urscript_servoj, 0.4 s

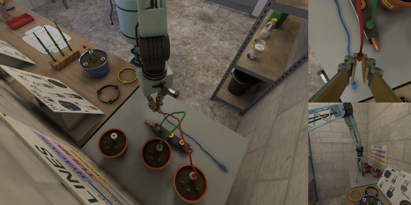R joints 47 51 101 1 27 -15, 584 -584 101, 3 -2 -100, -54 -84 0, 13. Torso joints 227. Camera 793 -880 734, -31 42 -86, 82 58 -1
servoj([0.8152, 0.8857, 1.7609, 0.0200, 0.4653, -0.2666])
rq_move(236)
set_torso([0.227])

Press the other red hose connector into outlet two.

servoj([0.7614, 0.8345, 1.8805, 0.1834, 0.1089, -0.2316])
rq_move(254)
